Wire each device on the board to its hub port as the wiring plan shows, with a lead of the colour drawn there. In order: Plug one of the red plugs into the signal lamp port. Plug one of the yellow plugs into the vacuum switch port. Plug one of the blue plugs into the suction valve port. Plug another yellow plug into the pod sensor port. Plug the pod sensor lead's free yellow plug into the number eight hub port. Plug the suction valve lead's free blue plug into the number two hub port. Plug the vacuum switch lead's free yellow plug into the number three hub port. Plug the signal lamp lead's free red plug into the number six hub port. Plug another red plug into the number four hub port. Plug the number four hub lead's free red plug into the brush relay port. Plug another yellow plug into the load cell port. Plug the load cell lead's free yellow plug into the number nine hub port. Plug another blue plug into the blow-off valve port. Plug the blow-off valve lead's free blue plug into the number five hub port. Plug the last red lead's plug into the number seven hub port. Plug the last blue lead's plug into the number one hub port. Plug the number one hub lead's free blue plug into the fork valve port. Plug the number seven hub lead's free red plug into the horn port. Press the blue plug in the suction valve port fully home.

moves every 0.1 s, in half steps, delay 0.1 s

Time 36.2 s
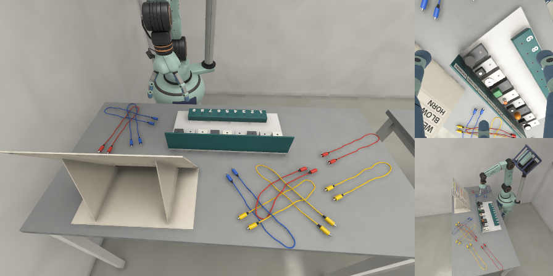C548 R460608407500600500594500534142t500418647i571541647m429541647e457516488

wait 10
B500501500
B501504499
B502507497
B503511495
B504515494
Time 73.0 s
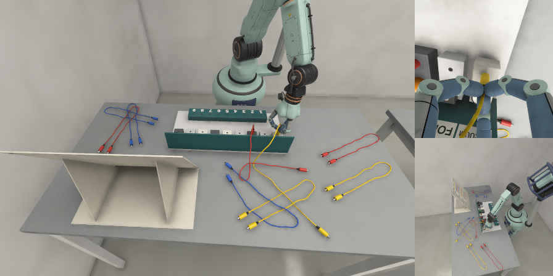C548 R572654396491599492591505459003t500491633i508505633m492505633e557527454

R500512500
Ri486492489
hold
hold
R500516500
R500520500
R500522500
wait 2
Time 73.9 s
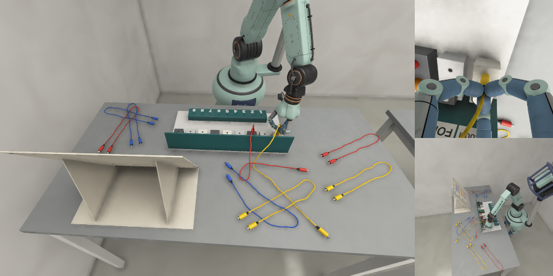C548 R572654396491599492591505458003t500491632i508505632m492505632e557527454

R500508500t500507496i489493492m511494493
R500496500t500494505i503501503m497502503
R502486500t500477510i521512509m479512510
R502476500t500472510i527516510m473516511
R501460502t500477506i524514508m476514508
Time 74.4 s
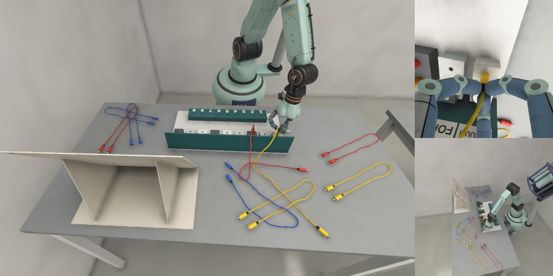C548 R572652396491599492591505459028t500477640i518510639m482510639e557526456

R503444503i512507503m488507503
R505428503
R505428503m499501500
R501454502t500498500
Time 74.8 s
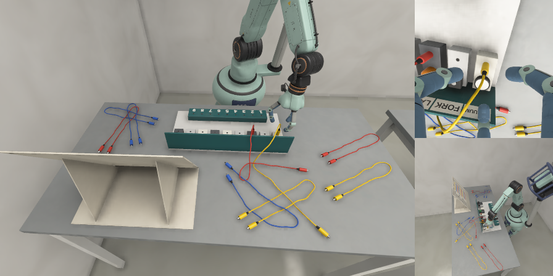C548 R573641397491599492591505459064t500461644i535520644m465520644e554522463

hold
R500500498
hold
hold
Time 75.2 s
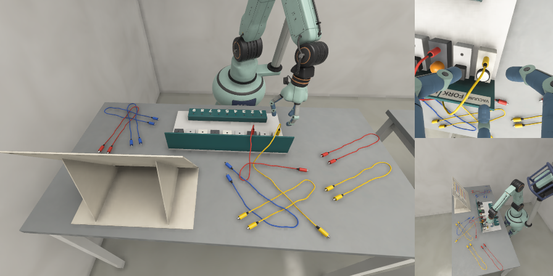C548 R573635397491599492591505459066t500459644i535520644m464521644e553521466

hold
R495488497505490505500t500505495i490494489m510494489
R490478490510480509500t500511490
R482476473516470512500t500512490i491495491m509495491
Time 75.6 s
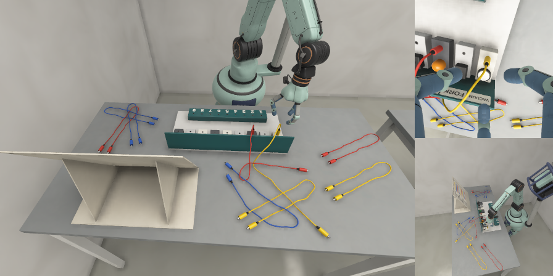C548 R573633396489599494593508463054t500462641i529517638m471517638e553521466

R473478459520462513500i493496497m507496497
R463486446524456514500
R457492439528452513500t500502499i495497500m505497500
R451500435529452509500t500505500
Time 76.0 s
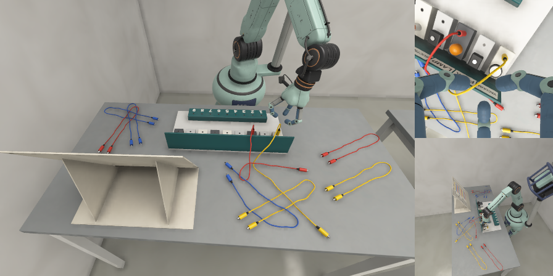C548 R565629385479598507598521499034t500472633i520512633m479512633e555527454

R445506436529454507500t500502500i497499499m503498499
R438514439532454505500t500501498i494497497m506496497
R437520442533456501500t500503500i499500500m501500500
R435526444533458497500t500504499i496497498m504498498
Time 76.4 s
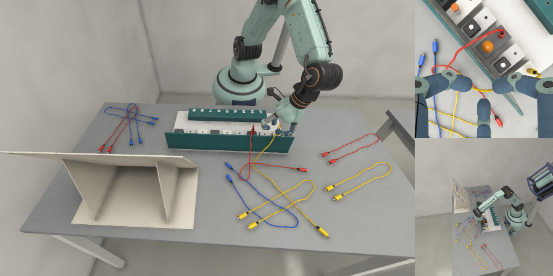C548 R553631374473594520592520533026t500475632i516510631m484509631e555535441

R432530447534460496500t500503501i503501501m498501501
R429538451535462492500
R429542453533464489500
R428548457534464485500i501501501
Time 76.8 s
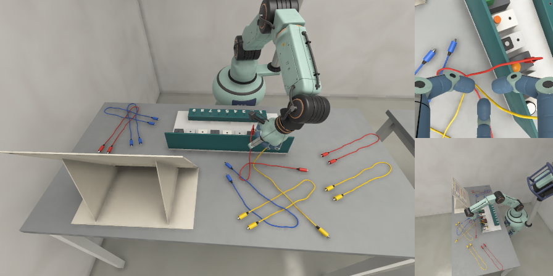C548 R539637363470588536579502561025t500479633i518510632m483510632e552552424

R430554463533466483500
R435560469530470484500
R449558474524478485500
R466552480514486491500
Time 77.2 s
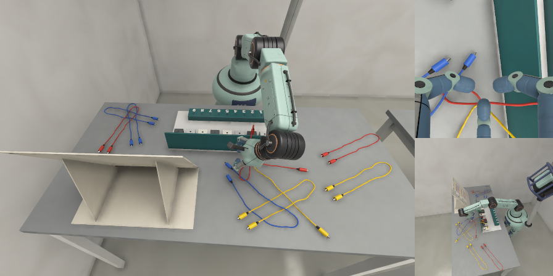C548 R523650355471582550560474576026t500479633i518511633m482510632e543582408

R481542483507494496500
R492524490
hold
hold
